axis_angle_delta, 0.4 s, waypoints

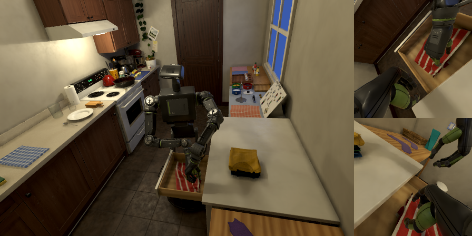R 468 118 791, 5 23 -97, 100 3 6, 30, tips 15 16 124, 15 78 125, 6 43 74, -10 40 66, -21 39 60. L 614 121 903, 18 37 -91, 23 88 40, 15, tips 15 -32 124, 21 -62 125, 4 -62 125, -13 -62 122, -28 -64 110. Base. Camera 1429 145 1795, -86 -11 -49, -6 99 -11

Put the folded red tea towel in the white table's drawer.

right position: 0.9 1.5 -1.3; rotation: -0.12 -0.98 0.18 8.0; gripper: 2.0; thumb: 0.1 0.8 -0.1; index: 0.1 -0.8 -0.1; middle: 0.0 0.0 -0.1; ring: 0.0 0.0 0.0; little: 0.0 0.0 -0.1
left position: 0.0 0.1 0.0; gripper: 1.5; thumb: 0.0 0.0 0.0; index: 0.0 0.0 0.0; middle: 0.0 0.0 0.0; ring: 0.0 0.0 0.0; little: 0.0 0.0 0.0
base: 0.0 0.0 0.0
